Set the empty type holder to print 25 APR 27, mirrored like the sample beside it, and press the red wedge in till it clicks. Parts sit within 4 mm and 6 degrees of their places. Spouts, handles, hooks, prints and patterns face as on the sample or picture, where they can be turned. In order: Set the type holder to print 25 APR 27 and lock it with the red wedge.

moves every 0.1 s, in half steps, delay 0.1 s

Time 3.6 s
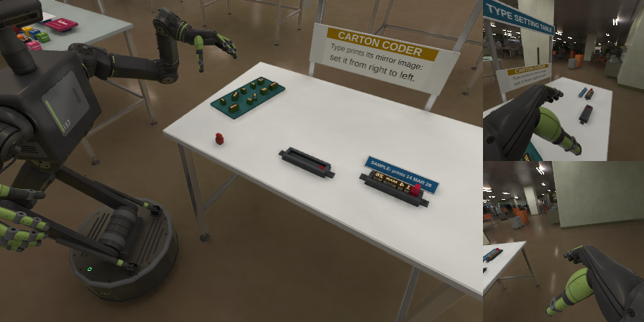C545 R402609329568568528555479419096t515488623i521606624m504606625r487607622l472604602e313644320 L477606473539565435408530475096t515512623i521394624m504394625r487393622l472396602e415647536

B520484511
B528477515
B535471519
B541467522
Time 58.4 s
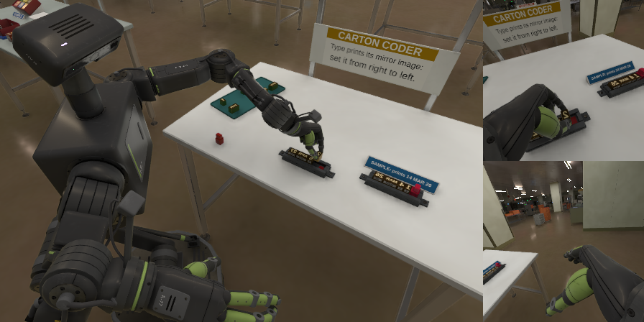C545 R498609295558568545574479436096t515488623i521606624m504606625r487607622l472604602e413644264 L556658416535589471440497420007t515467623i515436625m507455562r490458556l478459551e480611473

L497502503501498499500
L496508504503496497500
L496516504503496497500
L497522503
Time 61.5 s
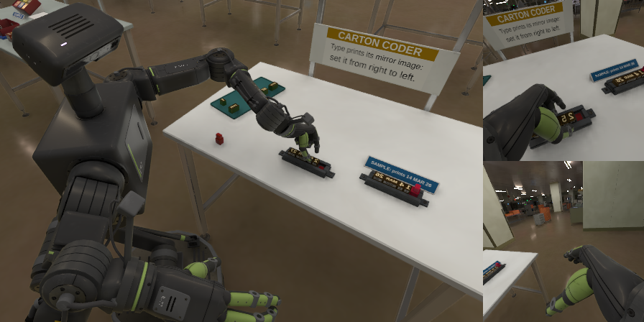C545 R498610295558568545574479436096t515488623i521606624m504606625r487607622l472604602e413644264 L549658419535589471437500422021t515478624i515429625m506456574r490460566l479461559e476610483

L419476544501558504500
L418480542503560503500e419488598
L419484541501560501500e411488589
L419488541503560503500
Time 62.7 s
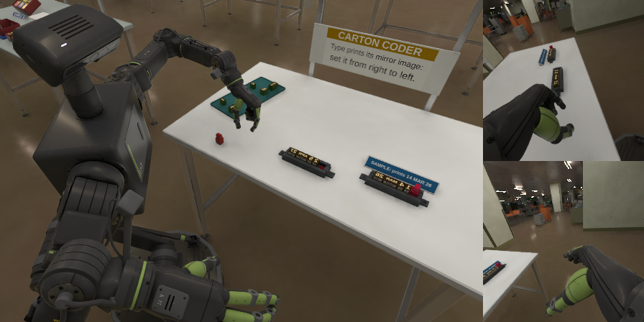C545 R497609295558568545574479436096t515488623i521606624m504606625r487607622l472604602e413644264 L494652446483593466411500545021t515478624i515429625m506456574r490460566l479461559e421612524

L434512533501540501500
L445514527501524501500
L460516520501512501500
L479514513
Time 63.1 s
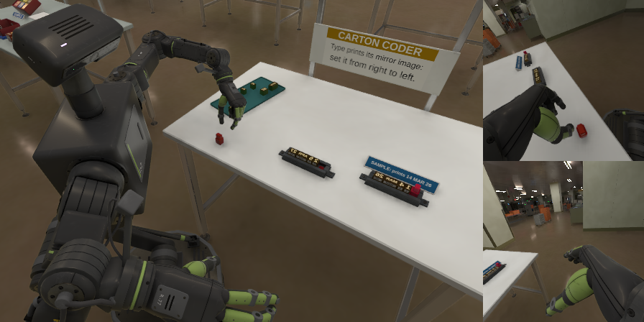C545 R497609295558568545574479436096t515488623i521606624m504606625r487607622l472604602e413644264 L480655453476593472425500566021t515478624i515429625m506456574r490460566l479461559e411614525

L492508506
hold
hold
hold
hold
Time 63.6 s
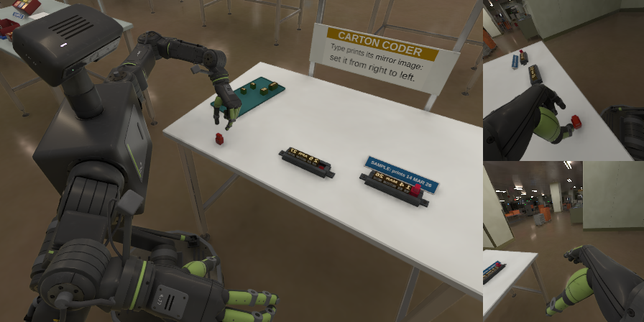C545 R497609295558568545574479436096t515488623i521606624m504606625r487607622l472604602e413644264 L478656454475593473425499567021t515478624i515429625m506456574r490460566l479461559e410615525

hold
hold
L503500500
L503502500
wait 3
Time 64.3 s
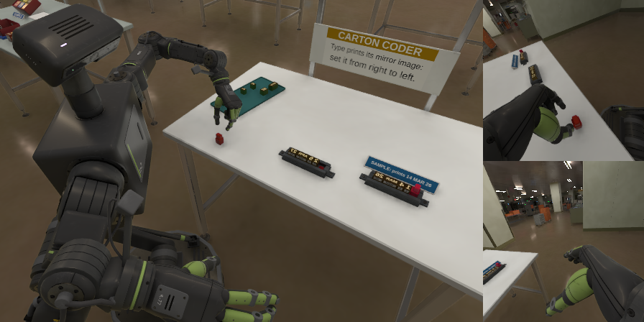C545 R497609295558568545574479436096t515488623i521606624m504606625r487607622l472604602e413644264 L479657454475593473425499567021t515478624i515429625m506456574r490460566l479461559e410615525

L494502497
L489506492
L484516490497500500500
L484528490
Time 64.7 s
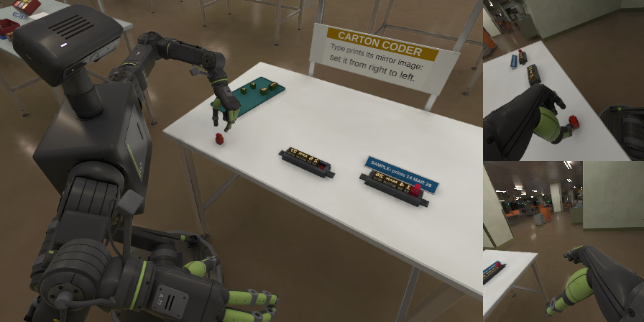C545 R497609295558568545574479436096t515488623i521606624m504606625r487607622l472604602e413644264 L476658452475593472425500567021t515478624i515429625m506456574r490460566l479461559e409615525

L489534494
L496534499
L500526500
L501516501
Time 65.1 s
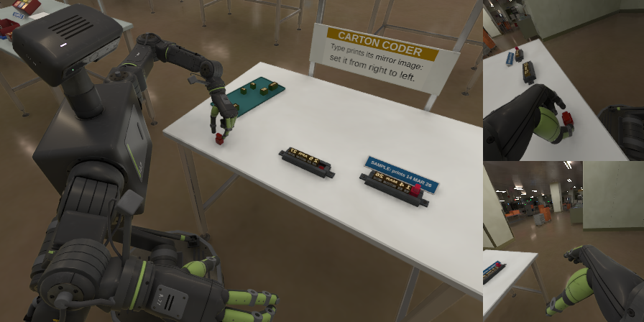C545 R497609295558568545574479436096t515488623i521606624m504606625r487607622l472604602e413644264 L475665451475593471425500567021t515478624i515429625m506456574r490460566l479461559e408616525

L501508501
hold
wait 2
Lt500496501i500503501
hold
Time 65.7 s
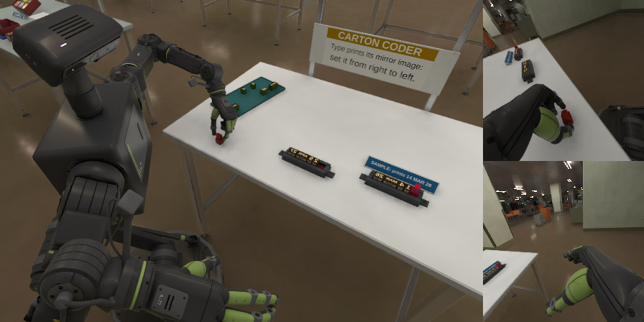C545 R497609295558568545574479436096t515488623i521606624m504606625r487607622l472604602e413644264 L475666452475593471425500567020t515478624i515429625m506456574r490460566l479461559e408616525

Li500504500
Lt500495500i500506500
Lt500494500i500506500
Li500505500
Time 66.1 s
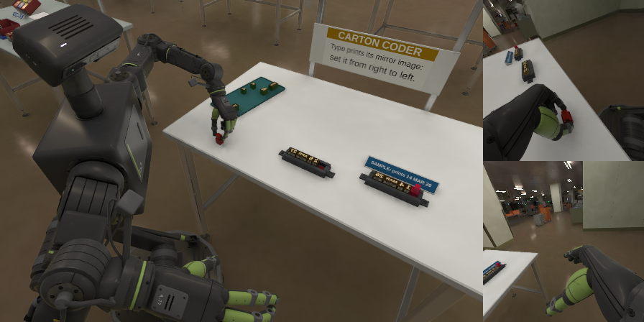C545 R497609295558568545574479436096t515488623i521606624m504606625r487607622l472604602e413644264 L475666452475593471425500567011t515472625i515435626m506456574r490460566l479461559e408616525

Lt500495500i501507500
Lt500492498i501509498
Lt502476491i504524490m500500497r500499498l500500498
Lt504462481i507536480r500500497
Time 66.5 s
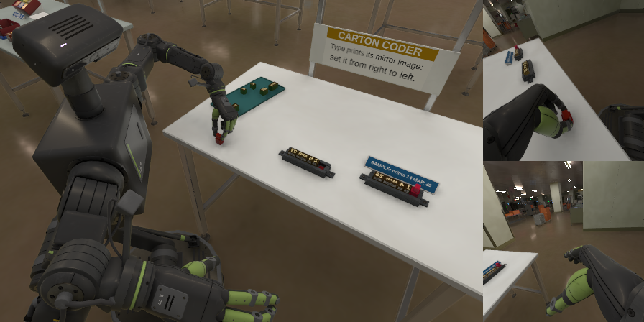C545 R497609295558568545574479436096t515488623i521606624m504606625r487607622l472604602e413644264 L475666452475593471425500567007t515469625i516438626m506456574r490460566l478461559e408616525

Lt506459478i508539477m500500497l501500497
Lt506459478i508540477m500500497r500500497
Lm500500497r500500497l501499498
Lt506460479m500500497l501499498
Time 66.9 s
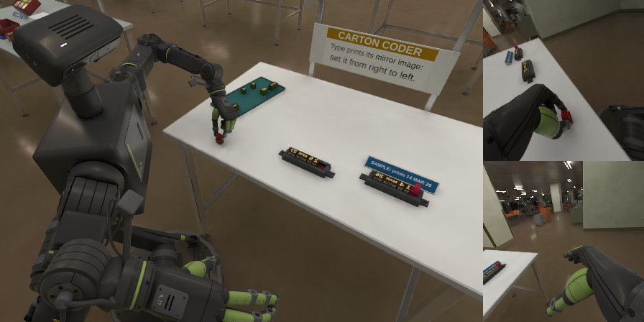C545 R497609295558568545574479436096t515488623i521606624m504606625r487607622l472604602e413644264 L475666452475593471425500567005t515467624i516438626m506456569r490460562l479460556e408616525

Li509541476m500500497r500500497l500500498
L500492500m500500497l500500498
L500478500
L513464496500496500500m500500497r500499497l500499498e511490500
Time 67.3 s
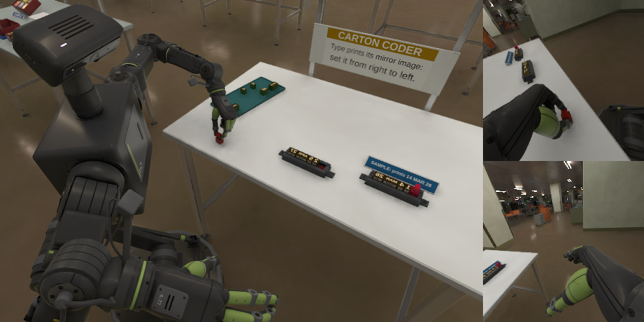C545 R497609295558568545574479436096t515488623i521606624m504606625r487607622l472604602e413644264 L475664451475593472425501567006t515467624i515438625m506456566r490460559l479460553e408616525

L533456487500490500500e530486499
L554456477500478500500e542486494
L569464470500464500500i509541476m500499498r499499499l500499499e552484493
L578472467500452500500
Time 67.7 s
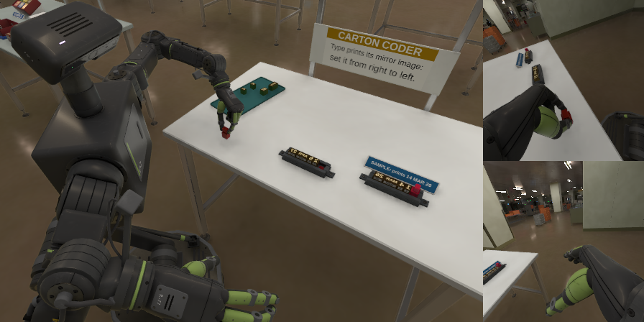C545 R497609295558568545574479436096t515488623i521606624m504606625r487607622l472604602e413644264 L485656447480593468415500553006t515467624i515438625m507456564r490459557l478459552e417613524

L578478467500448500500
L578484465500448500500r500498499
L578488465499448499500
L581490465499448499500
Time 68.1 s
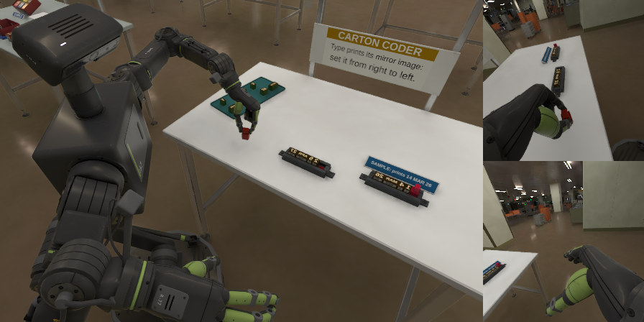C545 R497609295558568545574479436096t515488623i521606624m504606625r487607622l472604602e413644264 L503652439494593463401500517006t515467624i515438625m507455562r490457556l478458551e432609520

L581492465501446499500
L581494465501446499500
L581494465499448499500
L578498465500448500500
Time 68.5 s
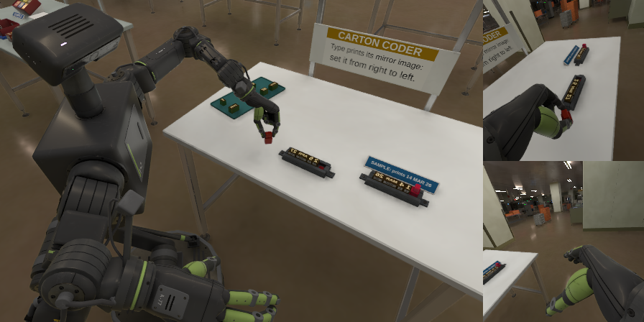C545 R497609295558568545574479436096t515488623i521606624m504606625r487607622l472604602e413644264 L522650431509592463402500478006t515467624i515438625m507455562r490457556l478458551e452606509

L578500465500446500500e589484417
L576500463501448499500e582482409
L576502463501448499500
L578504465500448500500
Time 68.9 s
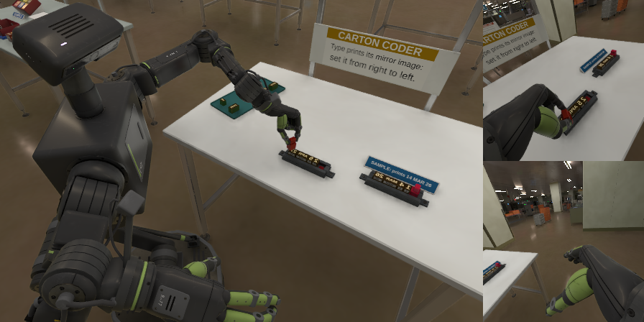C545 R497609295558568545574479436096t515488623i521606624m504606625r487607622l472604602e413644264 L540650422522593470419501442006t515467624i515438625m507455562r490457556l478458551e471603490

L576508466500452500500
L568510469500462500500
L558512473501474499500
L545512480500486497500
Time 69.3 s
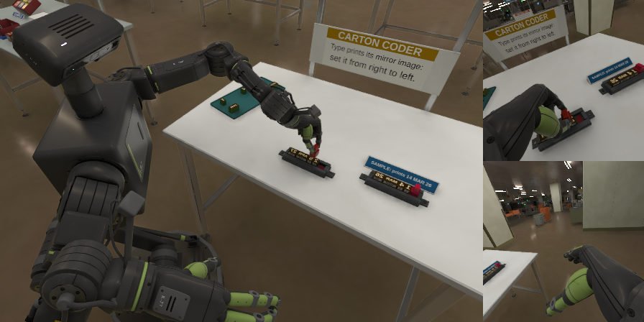C545 R498610295558568545574479436096t515488623i521606624m504606625r487607622l472604602e413644264 L556653415530593478439501421006t515467624i515438625m507455562r490457556l478458551e481606469

L528512489
L514508497
L503504500500500500500e500498494
Le501492493
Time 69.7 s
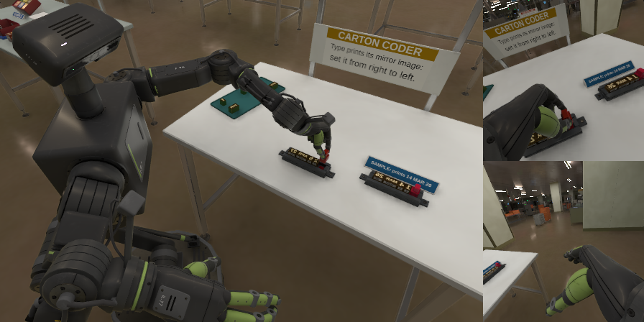C545 R498609295558568545574479436096t515488623i521606624m504606625r487607622l472604602e413644264 L560655413531593478441501420006t515467624i515438625m507455562r490457556l478458551e482607465

hold
hold
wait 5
L497496503
L494496503
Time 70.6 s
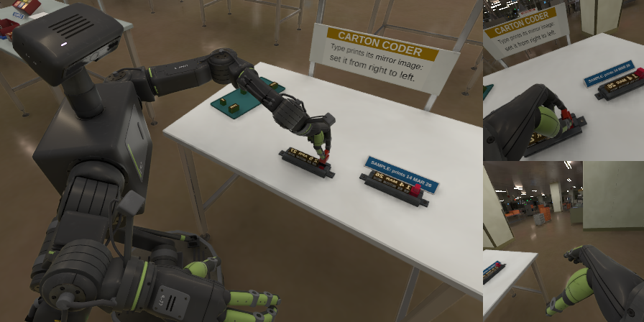C545 R498609295558568545574479436096t515488623i521606624m504606625r487607622l472604602e413644264 L560655413531593478441501420006t515467624i515438625m507455562r490457556l478458551e482606464

L496496501
hold
hold
L499502501499500499500
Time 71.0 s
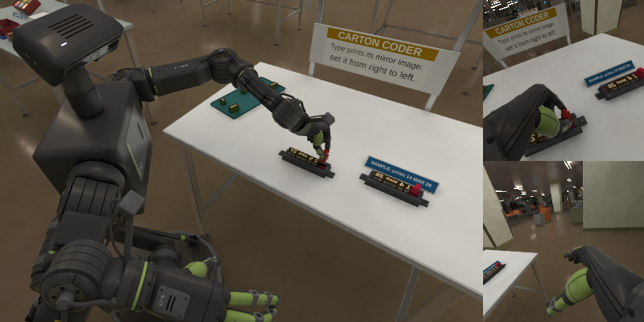C545 R498609295558568545574479436096t515488623i521606624m504606625r487607622l472604602e413644264 L560655413531593478441501420006t515467624i515438625m507455562r490457556l478458551e482606465

L497508500497498497500
L496516501
L496520501
L496522504
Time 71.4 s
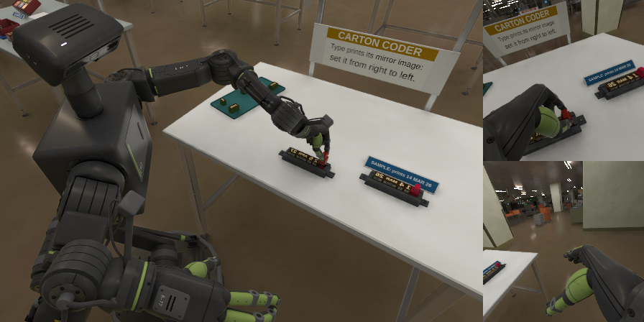C545 R498609295558568545574479436096t515488623i521606624m504606625r487607622l472604602e413644264 L559658413532592478441501419006t515467624i515438625m507455562r490457556l478458551e482608465

L496518504
L496512504
L497508503
L497504503
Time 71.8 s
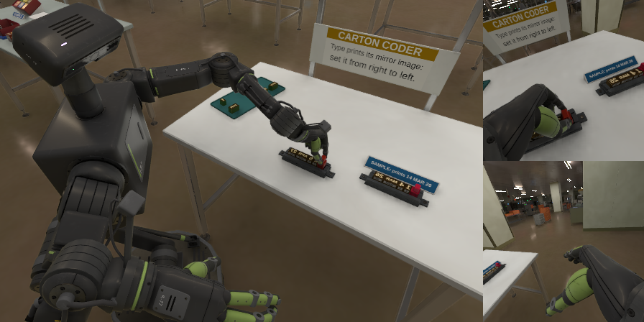C545 R498609295558568545574479436096t515488623i521606624m504606625r487607622l472604602e413644264 L559662414532592478441501419006t515467624i515438625m507455562r490457556l478458551e482610466

hold
L497498500
hold
hold
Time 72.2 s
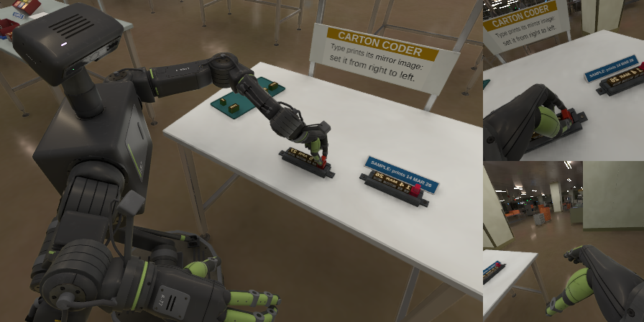C545 R498609295558568545574479436096t515488623i521606624m504606625r487607622l472604602e413644264 L559662413532592478441501419006t515467624i515438626m507455562r490457556l478458551e482611465

hold
L499502501
L499506501
L497510500
L497510500
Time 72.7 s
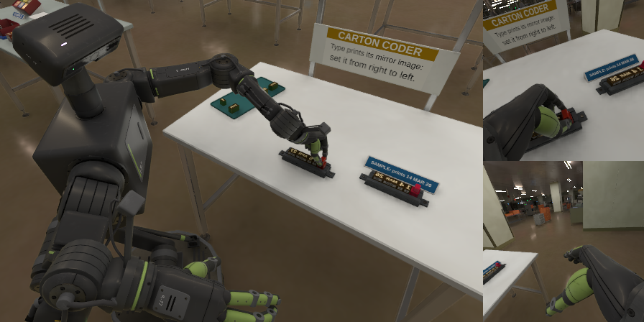C545 R498609295558568545574479436096t515488623i521606624m504606625r487607622l472604602e413644264 L559663413532592478441501419006t515467624i515438625m507455562r490457556l478458551e483611465

L496512501
L497516503500500500500
L499518501
L499520501
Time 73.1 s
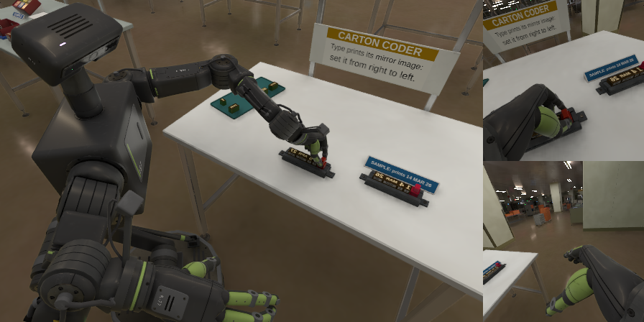C545 R497609295558568545574479436096t515488623i521606624m504606625r487607622l472604602e413644264 L559664413534591478441502419006t516467624i515437625m507455562r490457556l478458551e483612465

hold
Lt505462480
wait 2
L497510503
L497502503
L499498501
L497494503
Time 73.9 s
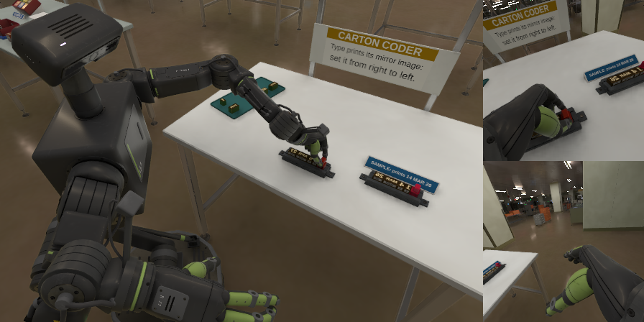C545 R498610295558568545574479436096t515488623i521606624m504606625r487607622l472604602e413644264 L559664413533592478441501419006t516467624i515437625m507455562r490457556l478458551e483612465

L496494501
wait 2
Lt502479492i504523491
Lt501500500i500501500
Lt500502500i500498500
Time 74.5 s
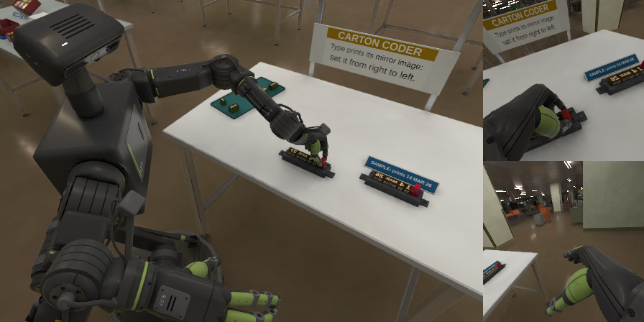C545 R498609295558568545574479436096t515488623i521606624m504606625r487607622l472604602e413644264 L559663413533592478441501419007t516468624i516437626m507455562r490457556l478458551e483612465

Lt500504500i499496500
Lt500511499i500491499m500500502r500501502l500501501
Lt500515500i500485499m500501506r500504503l500500503
L500498503t500512500i500490499r500501505l500501503
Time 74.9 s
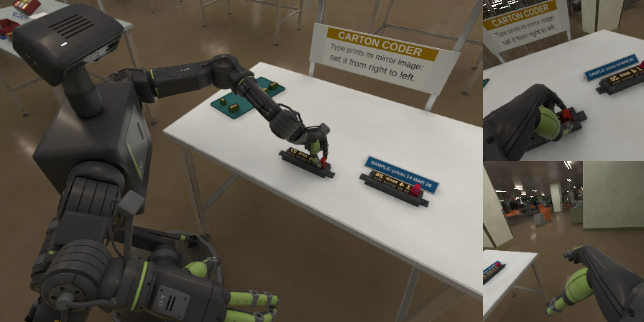C545 R497609295558568545574479436096t515488623i521606624m504606625r487607622l472604602e413644264 L559663413532592478441501419022t516478624i515427625m507455565r490458557l478459552e483612465

Lt500506501i500496500m500500506r500501503l501502506
Lm500500506r500499505
Lr500501505l500500503
Li500501500m500501504r500501505l500500502
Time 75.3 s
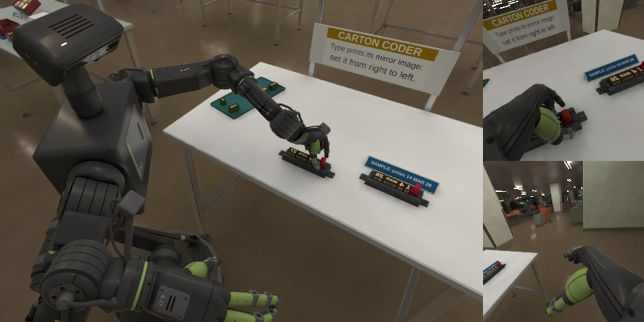C545 R498609295558568545574479436096t515488623i521606624m504606625r487607622l472604602e413644264 L559663413533592478441501419030t515484625i515423625m507456572r490459563l478461558e483612465

Lr500500502
Lr500500501
hold
L497492503l501500501
L497478503e500482497
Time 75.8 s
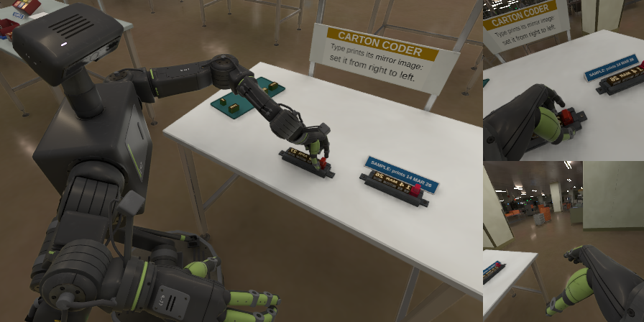C545 R498609295558568545574479436096t515488623i521606624m504606625r487607622l472604602e413644264 L559663413532592478441501419029t515484625i515423625m507457574r490460566l478461559e482611466

L499468501
L499464501
L497458508
L494452520
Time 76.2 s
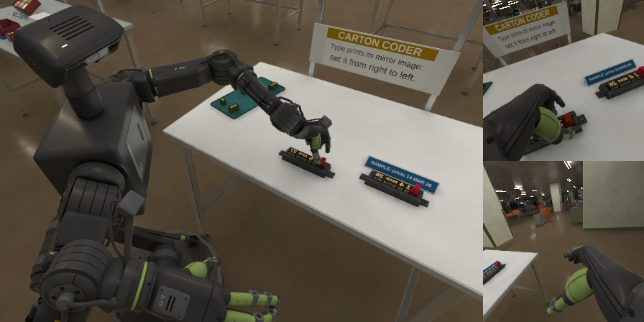C545 R498609295558568545574479436096t515488623i521606624m504606625r487607622l472604602e413644263 L559655414533592478441501419029t515484625i515423625m507457574r490460566l479461560e482607466

L494448525
L494450528
L494458525
L497470520
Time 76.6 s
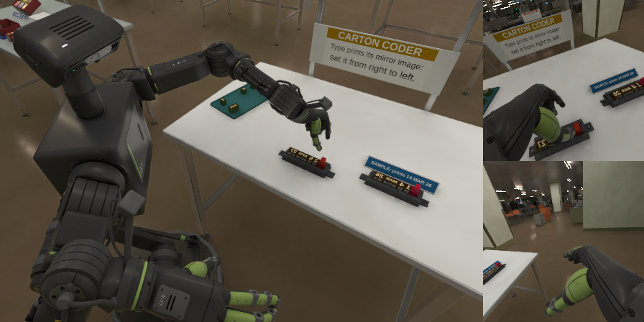C545 R498609295558568545574479436096t515488623i521606624m504606625r487607622l472604602e413644263 L558645419533592478441501419029t515484625i515423625m507457574r490460566l479461560e480602471

L499482513e496486507
hold
hold
hold
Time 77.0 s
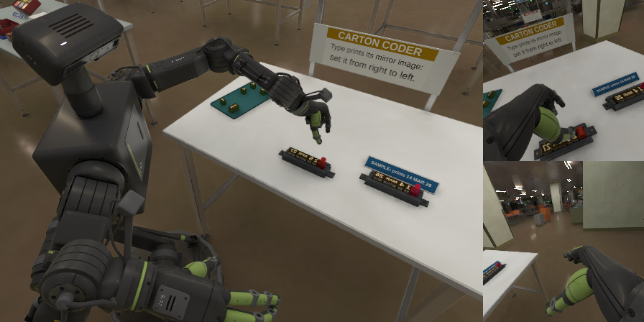C545 R498609295558568545574479436096t515488623i521606624m504606625r487607622l472604602e413644264 L558643421533592478441501419029t515484625i515423625m507457574r490460566l479461560e479601472

hold
hold
hold
hold
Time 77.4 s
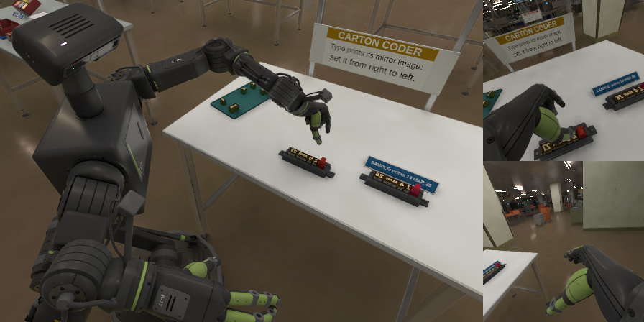C545 R498609295558568545574479436096t515488623i521606624m504606625r487607622l472604602e413644264 L558643421533592478441501419029t515484625i515423625m507457574r490460566l479461560e479601472

hold
hold
hold
hold
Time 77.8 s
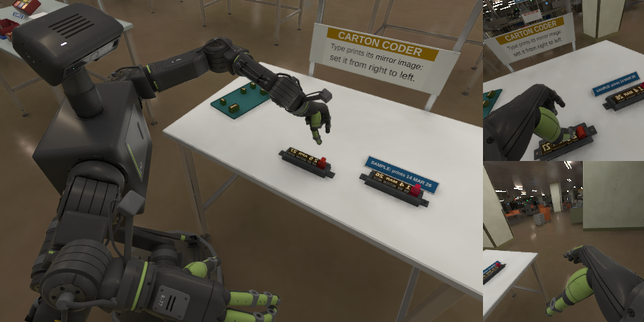C545 R498609295558568545574479436096t515488623i521606624m504606625r487607622l472604602e413644264 L558643421533592478441501419029t515484625i515423625m507457574r490460566l479461560e479601472

done
